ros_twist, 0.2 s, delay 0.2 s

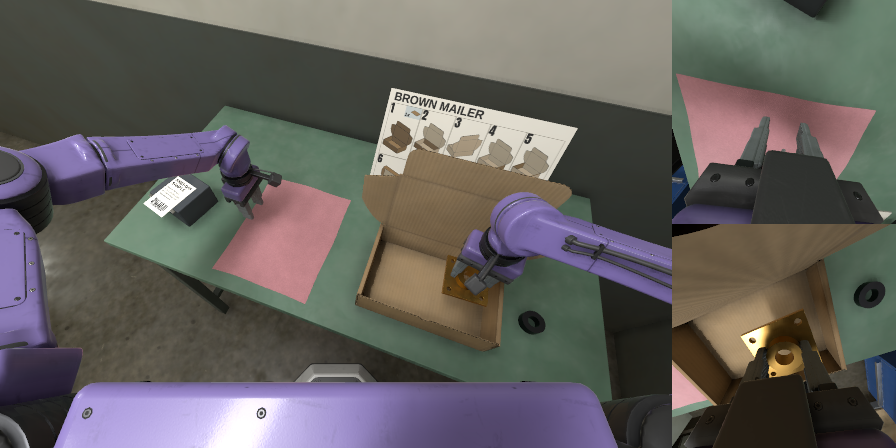R 340 -278 948, 0 -1 -100, -52 -85 0, 46. L 561 223 880, 0 0 -100, 93 -36 0, 40. Base. Head 0 58. Camera 120 -1 1514, 52 0 -85, 0 -100 0

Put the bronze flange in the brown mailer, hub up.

right_twist: {linear: {x: 0.013, y: 0.055, z: -0.003}, angular: {x: -0.02, y: 0.02, z: -0.04}}
right_gripper: {position: 0.036}
left_twist: {linear: {x: 0.000, y: 0.000, z: 0.000}, angular: {x: 0.00, y: 0.00, z: 0.00}}
left_gripper: {position: 0.040}
cmd_vel: {linear: {x: 0.000, y: 0.000}, angular: {z: 0.00}}
head: {pan: 0.00, tilt: 0.00}
